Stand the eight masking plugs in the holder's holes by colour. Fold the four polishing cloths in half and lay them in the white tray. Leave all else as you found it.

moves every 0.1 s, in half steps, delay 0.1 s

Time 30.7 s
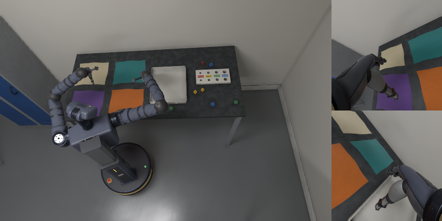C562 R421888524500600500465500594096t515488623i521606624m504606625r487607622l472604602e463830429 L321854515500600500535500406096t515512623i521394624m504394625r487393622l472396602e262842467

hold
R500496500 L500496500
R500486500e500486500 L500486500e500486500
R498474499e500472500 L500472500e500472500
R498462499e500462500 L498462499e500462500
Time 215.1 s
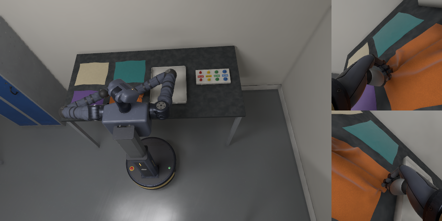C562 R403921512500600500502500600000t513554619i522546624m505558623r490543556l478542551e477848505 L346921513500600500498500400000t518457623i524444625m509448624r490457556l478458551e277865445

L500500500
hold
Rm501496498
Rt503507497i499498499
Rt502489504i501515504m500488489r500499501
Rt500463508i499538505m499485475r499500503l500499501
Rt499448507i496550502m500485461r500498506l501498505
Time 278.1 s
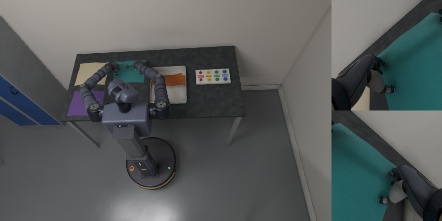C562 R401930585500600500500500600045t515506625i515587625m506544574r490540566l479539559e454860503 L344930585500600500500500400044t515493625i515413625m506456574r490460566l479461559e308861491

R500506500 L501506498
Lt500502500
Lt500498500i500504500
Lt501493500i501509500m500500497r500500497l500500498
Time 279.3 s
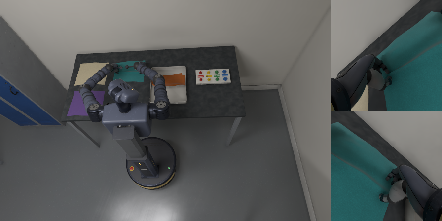C562 R401931585500600500500500600030t514514625i515575626m506543574r490540566l479539559e454860503 L344931585500600500500500400000t517462620i517446620m506456566r490460559l479461553e309862491

Rt501509499i501488498m500500499r500500498l500500499 Lt498518504i497481505
R502504501t502519496i503479495m500500497r500500497l500500497 Lt498517504i497482504l500501506
Rt502524495i503476493l501500497 Li499490502m500500502r500500502l501501503
Rt502521495m500500497r500500497l501501497 Lt499505501i499493501m500500502r500500502l501500501
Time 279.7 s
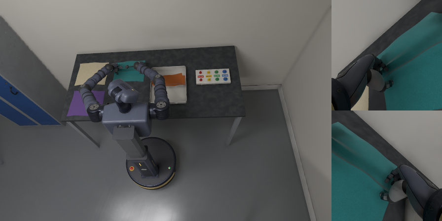C562 R401931585500600500500500600000t516533621i518552620m506543571r490540563l479539557e454860503 L345931585500600500500500400020t515478625i515429625m506456571r490460564l479461560e309862491

Rt499493502i498516504m500500502r500500502l500500502 Lm500500502r500500502
Rt498486504i497522506r500500502l500500502 Lt500503500m500500502r500500502
Rt498486503i497520505 Lm500500502
Rt499490502m500500502r500500502l500500502
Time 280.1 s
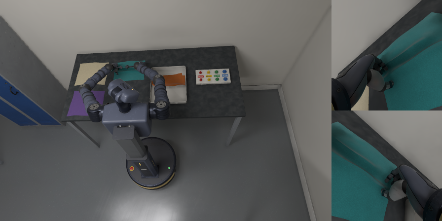C562 R401931585500600500500500600016t515526624i515570625m507543573r490540565l479539558e454860503 L345931585500600501500501400023t515479625i515427626m507457573r490460566l479461559e309862491

Lt500501500i500499500
Rt500495501l500500501
Ri500502500
hold
Rt500496500 Lt500499500i500500501
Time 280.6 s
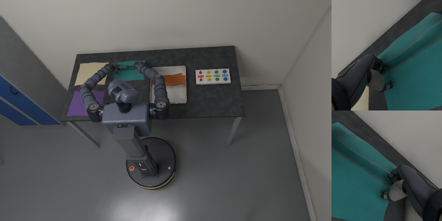C562 R401931585500600500500500600022t515522625i515573626m507543575r490540566l479539560e454860503 L345931585500600501500501400023t515480624i515427626m507457574r490460566l479461559e309862491

Ri500499500
Ri500498500 Li500501500
Lt500499500
Lt500499500
R500502500498500499500 L500504500497500500500i500501500
R500502500493500499500 L499504502492500501500t500498500
R500502500490500500500t500498500 L499502502489500501500i500502500e514488511
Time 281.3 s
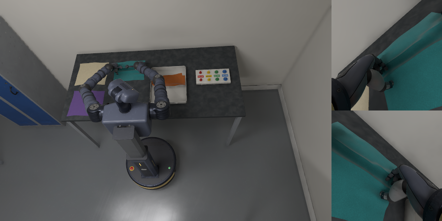C562 R401931585500600498500502600024t515519625i515573626m507543575r490540566l479539560e452860503 L345930585500600499500499400021t515478625i515428626m507457574r490460566l479461559e310861492

R500502500t500502500i500498500 Lt500499500
R500504500497500500500t500503500 L498504499496498499500
Rt500503500
Ri500497499
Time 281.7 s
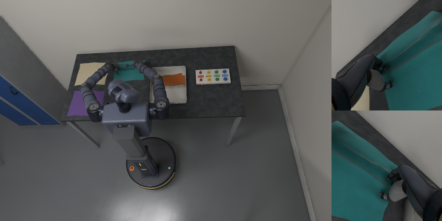C562 R401930585500600496500504600022t515521625i515572626m507543575r490540566l479539560e451860503 L345930585500600495501495400020t515477625i515428626m507457574r490460566l479461559e311860493

Rt500505500i500493500 Lt500495500i500507500
Rt500505500
Rt500505500 Lt500495500i500507500
Rt500505500i501491499 Lt500495500i501509499
Rt500505500i501490499 L500506497t500496500i501507499
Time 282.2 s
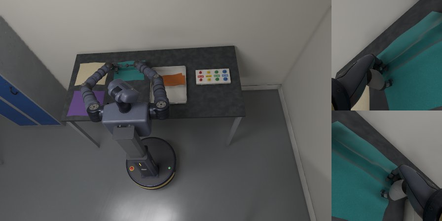C562 R401930586500600496500504600015t515527625i514570626m507543575r490540566l479539560e451860503 L345930585500600496501496400014t515472625i515431626m507457574r490460566l479461559e311860493

Rt500505500i501491499 Lt500496500i500504499
Rt500504500i501492500 Lt500495500
Rt500505500i501492500
Rt500505500i501492499 Lt500495500
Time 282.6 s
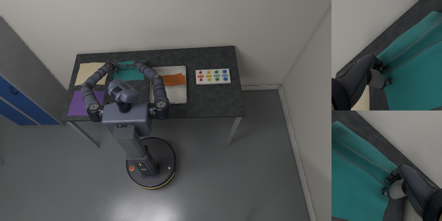C562 R401930586500600496500504600005t515533625i515563627m507543575r490540566l479539560e451860503 L345930585500600495501495400006t515466625i515433626m507457574r490460566l479461559e311860493

Rt500505500i502489499 Lt500495500
R500504497t500505500i502490499 Lt500495500
Rt499505500i501490499 Lt500495500
Rt499505500i501490498 Lt500495500
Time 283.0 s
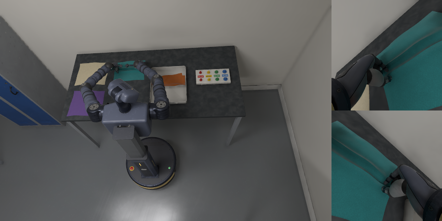C562 R401931585500600495500505600000t515538625i516555627m507543575r490540566l479539560e451860503 L345930585500600495501495400001t515461625i515433626m507456574r490460566l479461559e311860493

Rt500507500 Lt499494500
Rt501509497i502490497m500500499r500500499 Lt499494500
Rt502519493i503483493m500500497r500500497l501500498 Lt500495499
Rt503527488i504475488l501500497 Lt501493497i502510498
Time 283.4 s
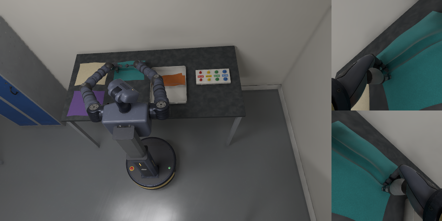C562 R401930585500600495500505600000t515538626i517552626m507543574r490540566l479539560e451860503 L345930585500600495501495400000t515457626i515433626m507456574r490460566l479461559e311860493

Rt503530488i504475488m500500497r500500497 Lt502484494i503518495m500500498r500499498l500500498
Ri502476488m500500497r500500497l501500497 Lt502477490i504525491m500500497r500500497
R502502501m500500497r500500497 Lt502479491i504524491m500500497l501500497
Rm500500497r500500497l500500498 Lm500500497r500500497
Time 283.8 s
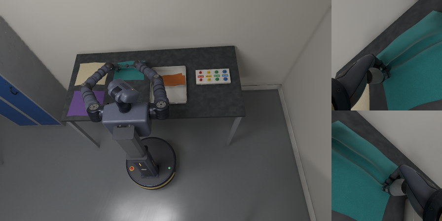C562 R400931585500600495500505600000t514539626i517551625m507544570r490540562l479539556e451860503 L345930585500600495501495400000t515451624i515438625m507456572r490460564l479461558e311860493

Rm500500497r500500497l500500498 Lm500500497r500500497l501499498
Rm500500497l500500498 Lm500500497l500500498
Rm500500497r500501497l500501498 Lm500500497r500500497l500500498
Rm500500497l500501498 L503506500m500500497l500500498
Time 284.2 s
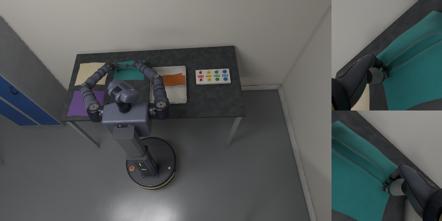C562 R401931585500600495500505600000t514539626i517551625m507544566r491540559l479539553e451860503 L344930585500600495501495400000t516451624i516438625m507456568r490460561l479460555e311860493

Lm500500497r500499497l500499498
Rm500501498r499501499l500501499 Lm500500497l500499498
R503502503 L503504500m500500497l500499498
R503498503m500501499r499501499l500501499 L503502500m500499498r500499499
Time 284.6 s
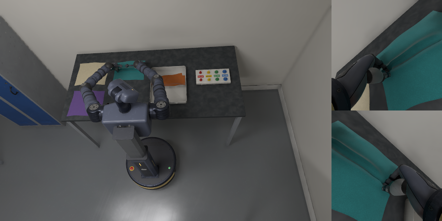C562 R401931585500600495500505600000t514539626i517551625m507544563r490541557l478541552e451860503 L344930585500600495501495400000t516451624i516438625m507456565r490459558l478459552e311860493

R502494501r500502499l500501499 L502498501m500499498l500499499
R500490500 L502492501500502500500r499499499
R500488500 L501488498r499499499
R497486500 L498484499500500500500
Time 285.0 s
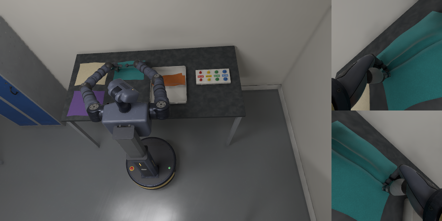C562 R401929585500600495500505600000t513539626i517551625m507545563r490543556l478542551e452859503 L345929585500600495500495400000t516451624i516438626m507455563r490458556l478458551e310859493

R498484499 L498484499r500499499
R500482500 L498484499
R502482501 L500482500
R498480499 L500480500503500500500
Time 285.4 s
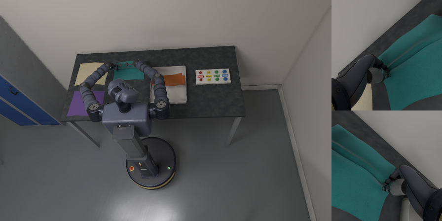C562 R401926585500600495500505600000t513539625i517551625m507545563r490543556l478542551e453857504 L344926585500600495500495400000t516451624i516438626m507455563r490457556l478458551e309858493

R500480497502500501500 L500478500
R500478497 L500476497
R501476498 L500476497
R501474498 L501476498
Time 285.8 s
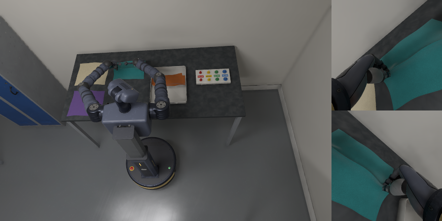C562 R401920585500600496500504600000t513539625i517551625m507545563r490543556l478542551e456855505 L344920584500600496501496400000t516451624i516438625m507455563r490457556l478458551e307856492

R500478497501500498500 L501480498
R500486500 L500484500
R500492500 L500492500
hold
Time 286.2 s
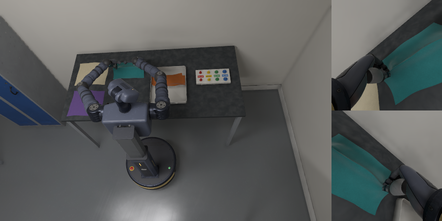C562 R401917585500600497500503600000t513539625i517551625m507545563r490543556l478542551e457854505 L345917584500600496500496400000t516451624i516438625m507455563r490457556l478458551e306855492

hold
hold
hold
R501494498 L500492497502500501500
R498486499 L500484497
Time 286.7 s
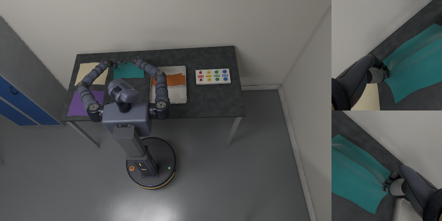C562 R401917585500600496500504600000t513539625i517551625m507545563r490543556l478542551e458853505 L345917584500600496500496400000t516451624i516438625m507455563r490457556l478458551e306855492

R498478499502500501500 L498478499
R497472497 L498474499501500498500
R500472497e513478503 L498470499
R500472497501500498500 L500470497503500500500e490482500
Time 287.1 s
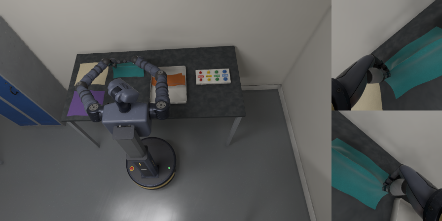C562 R400911584500600497500503600000t513539625i517551625m507545563r490543556l478542551e460850506 L344911584500600497500497400000t516451624i516438625m507455563r490457556l478458551e304853491

R500472497 L500472497
R501472496502500501500 L500472497
R503472497502500501500 L500472497
R501472498 L503472497502500501500
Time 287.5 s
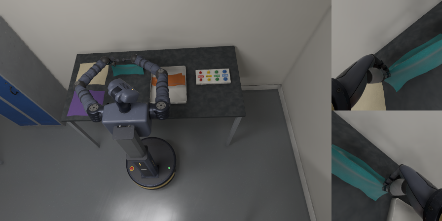C562 R401906584500600499500501600000t513539625i517551625m507545563r490543556l478542551e462847507 L344906584500600498501498400000t516451624i517438625m507455563r490457556l478458551e302849491

R500472497 L501472496503500500500
R501472496503500500500 L501472496
R502474494 L501474496
R504474495 L504474495
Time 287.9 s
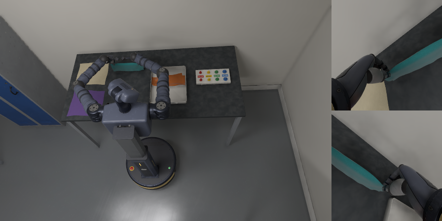C562 R401900583500600500500500600000t513539625i517551625m507545563r490543556l478542551e464844507 L344900583500600500500500400000t516451624i517438625m507455563r490457556l478458551e301847490

R505474494 L505474494
R508474491 L506474492
R509474489 L509474489
R511474486 L511474486
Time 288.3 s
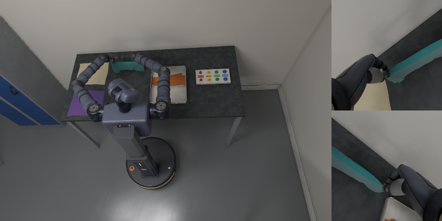C562 R402893581500600500500500600000t513539625i517551625m507545563r490543556l478542551e467842507 L346894581500600500500500400000t516451624i517438625m507455563r490457556l478458551e300845490

R516474484 L516474484
R518474484 L517474483
R517476483 L517474483
R517476483e525482498 L517476483e497482500
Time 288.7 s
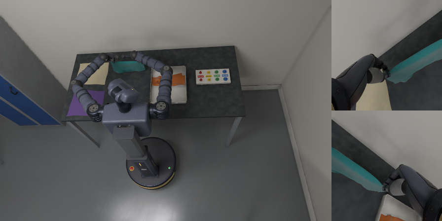C562 R406888578500600500500500600000t513539625i517551625m507545563r490543556l478542551e473839507 L349888578500600500501500400000t516451624i517438625m507455563r490457556l478458551e299843489

R514482486 L513482487
R509488489 L509486492
R504494495 L505494494
hold
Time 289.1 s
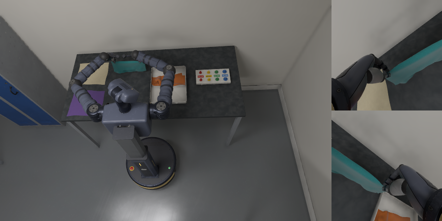C562 R408885576500600500500500600000t513539625i517551625m507545563r490543556l478542551e476837507 L352885575500600500500500400000t516451624i517438625m507455563r490457556l478458551e299841489

hold
hold
hold
hold
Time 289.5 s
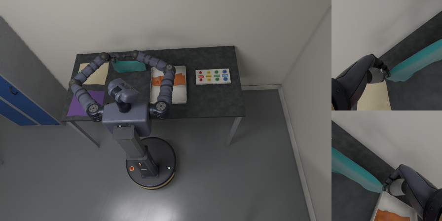C562 R408885576500600500500500600000t513539625i517551625m507545563r490543556l478542551e476837507 L351885575500600500500500400000t516451624i517438625m507455563r490457556l478458551e299841489

hold
hold
hold
hold
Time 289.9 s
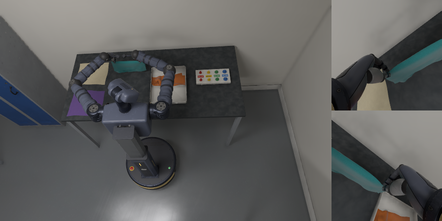C562 R408885576500600500500500600000t513539625i517551625m507545563r490543556l478542551e476837507 L351885575500600500500500400000t516451624i517438625m507455563r490457556l478458551e299841489

hold
R514498493 L514498493
R527498483 L527498486
R540496476 L540496476
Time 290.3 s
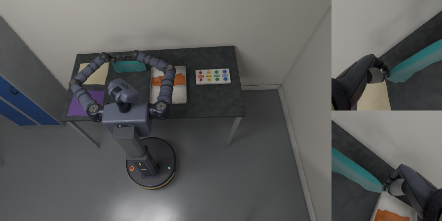C562 R410885574500600500500500600000t513539625i517551625m507545563r490543556l478542551e480837506 L354885574500600500501500400000t516451624i517438625m507455563r490457556l478458551e299841490

R550494471 L550494471502502501500
R553494471 L552494468
R551496470e557492482 L552496468
R550498471 L550498471e514494511
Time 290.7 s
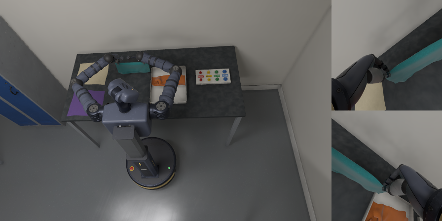C562 R420884569500600500500500600000t513539625i517551625m507545563r490543556l478542551e492837503 L364884568500600500500500400000t516451624i517438625m507455563r490457556l478458551e302842492

R548496470 L550496471e520496514
R548496470500502500500 L550494471e517498511
R548498470 L547498469
R548500470 L545498470
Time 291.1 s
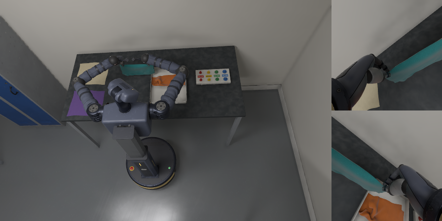C562 R431883562500600501500499600000t513539625i517551625m507545563r490543556l478542551e504836497 L374884562500600500500500400000t516451624i517438625m507455563r490457556l478458551e306841495

R544496472 L547496471498502499500
R544498472 L545498470
R544498472 L543498470
R543498470 L543498470
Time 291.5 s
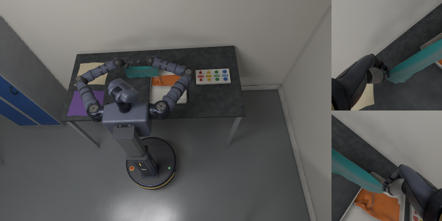C562 R441883556500600501501499600000t513539625i517551625m507545563r490543556l478542551e513836491 L384883556500600500499500400000t516451624i517438625m507455563r490457556l478458551e311841497

R540498471 L541498472
R540498471498502499500 L541498472e525494513
R539498472 L540498471
R539500472 L537498471
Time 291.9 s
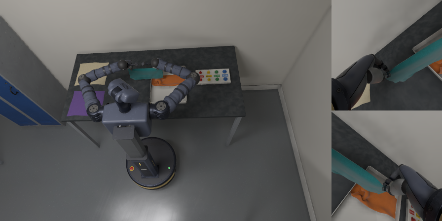C562 R450882550500600500501500600000t513539625i517551625m507545563r490543556l478542551e521836484 L394883549500600500499500400000t516451624i517438625m507455563r490457556l478458551e316841500

R537500471 L537500471
R536498472 L536500472
R536500472 L534500471
R534500471 L534500471
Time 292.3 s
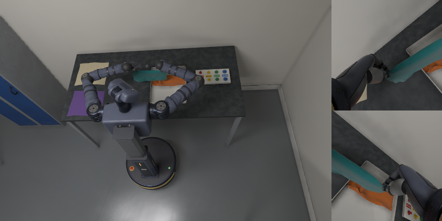C562 R458882544500600500501500600000t513539625i517551625m507545563r490543556l478542551e528836476 L402883543500600500499500400000t516451624i517438625m507455563r490457556l478458551e322841503

R531500471 L533500473
R531500471 L531500471
R533500473 L533500470
R533500473 L533500473e526494509
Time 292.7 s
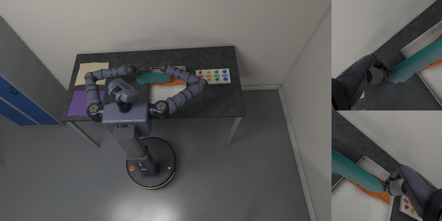C562 R465883537500600500501500600000t513539625i517551625m507545563r490543556l478542551e534836468 L409883537500600500499500400000t516451624i517438625m507455563r490457556l478458551e329842505

R531502471 L533502473
R530502473 L530502473
R530502473 L530502473
R530502473 L530502473
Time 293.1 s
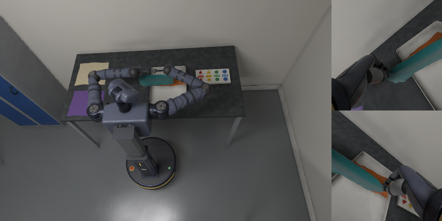C562 R472883531500600500501500600000t513539625i517551625m507545563r490543556l478542551e539836459 L416883531500600500499500400000t516451624i517438625m507455563r490457556l478458551e335842506

R530502473 L529502472
R529502475 L529502472
R529502475 L527502473
R527502473 L527504473
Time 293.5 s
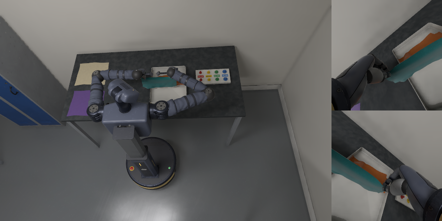C562 R479883526500600500501500600000t513539625i517551625m507545563r490543556l478542551e543836449 L423883525500600500499500400000t516451624i517438625m507455563r490457556l478458551e342842507

R526504475 L527504473
R526504475 L526502475e529484503
R524504474 L524502474e532468503
R524504474 L524502474e526478503
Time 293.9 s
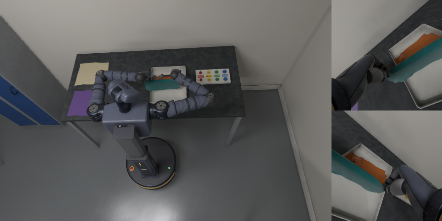C562 R485884520500600500501500600000t513539625i517551625m507545563r490543556l478542551e545835440 L428884519500600500499500400000t516451624i517438625m507455563r490457556l478458551e349840508

R524504474e506498455 L524504474500502500500e529492503
R523502475 L523504475e528486500
R520502475 L520504475e526474500
R519506474 L519506474e524484499
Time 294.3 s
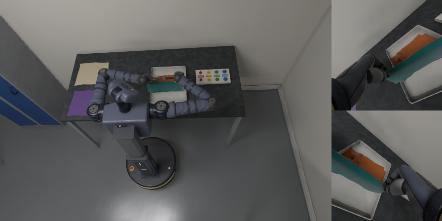C562 R490885514500600500501500600000t513539625i517551625m507545563r490543556l478542551e546835430 L434885514500600500498500400000t516451624i517438625m507455563r490457556l478458551e355836508

R520504475 L518504476
R517504480 L514504480
R509504486 L510504488
L505500494
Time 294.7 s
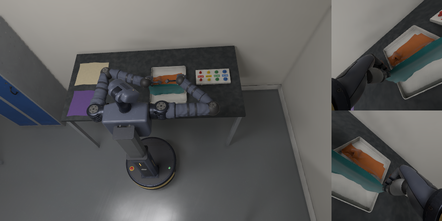C562 R494886510500600500501500600000t513539625i517551625m507545563r490543556l478542551e546834423 L437886509500600500498500400000t516451624i517438625m507455563r490457556l478458551e360836508

R501500498
hold
hold
hold
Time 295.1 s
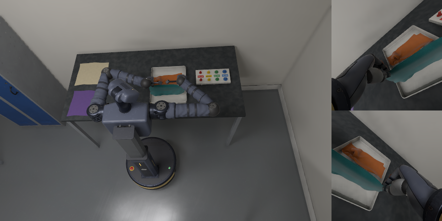C562 R494886509500600500501500600000t513539625i517551625m507545563r490543556l478542551e546834423 L438886509500600500498500400000t516451624i517438625m507455563r490457556l478458551e360836508

hold
hold
hold
hold
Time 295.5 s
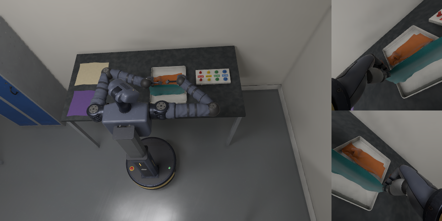C562 R494886509500600500501500600000t513539625i517551625m507545563r490543556l478542551e546834423 L438886509500600500498500400000t516451624i517438625m507455563r490457556l478458551e360836508

R500500500
hold
hold
hold
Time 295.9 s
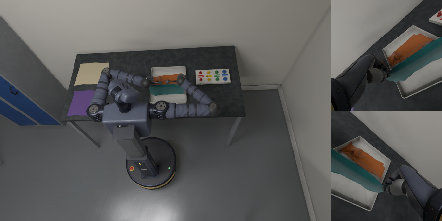C562 R494886509500600500501500600000t513539625i517551625m507545563r490543556l478542551e546834423 L438886509500600500498500400000t516451624i517438625m507455563r490457556l478458551e360836508

hold
hold
hold
hold
